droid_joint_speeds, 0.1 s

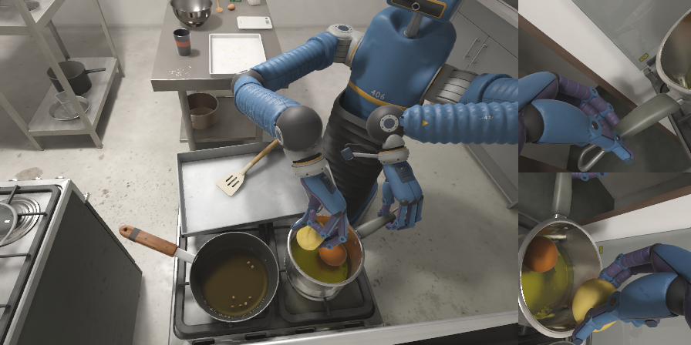R joints 98 11 -61 71 88 -75 -48, 887 130 199, 40 5 -92, -12 99 0, 48, tips 15 8 144, 24 71 142, 6 71 142, -9 32 69. L joints 139 38 -121 115 75 -104 121, 706 256 155, 11 22 -97, -54 -81 -25, 23, tips 15 -17 145, 23 -56 142, 6 -54 142, -10 -53 138. Torso joints 241. Camera 1193 195 757, -51 -36 -78, -62 78 5

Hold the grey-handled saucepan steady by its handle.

[0.02, -0.25, 0.05, -0.33, 0.11, -0.09, -0.36, 0.61, 0.000, 0.000, 0.000, 0.000, 0.000, 0.000, 0.000, 0.000, 0.000, 0.000, 0.000, 0.000, 0.00, 0.00, 0.00, 0.00, 0.00, 0.00, 0.00, 0.94, 0.000, 0.000, 0.000, 0.000, 0.000, 0.000, -0.001, 0.013, -0.003, 0.000, 0.000, 0.000, 0.000]
